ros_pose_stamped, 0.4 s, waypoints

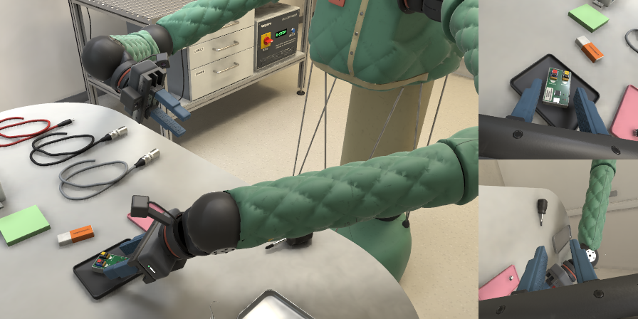R 811 159 172, -24 90 -38, -9 37 93, 32. L 1005 266 27, 49 -65 -58, -80 -60 0, 45. Camera 1181 795 577, -52 -65 -56, -78 62 1
right_pose: {position: {x: 0.8108, y: 0.1594, z: 0.1724}, orientation: {x: 0.106, y: -0.823, z: -0.553, w: 0.073}}
right_gripper: {position: 0.0320}
left_pose: {position: {x: 1.0048, y: 0.2658, z: 0.0272}, orientation: {x: 0.794, y: -0.398, z: 0.411, w: 0.206}}
left_gripper: {position: 0.0449}

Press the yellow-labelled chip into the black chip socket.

right_pose: {position: {x: 0.8104, y: 0.1604, z: 0.1727}, orientation: {x: 0.106, y: -0.823, z: -0.553, w: 0.073}}
left_pose: {position: {x: 0.9851, y: 0.2913, z: 0.0869}, orientation: {x: 0.794, y: -0.398, z: 0.411, w: 0.206}}
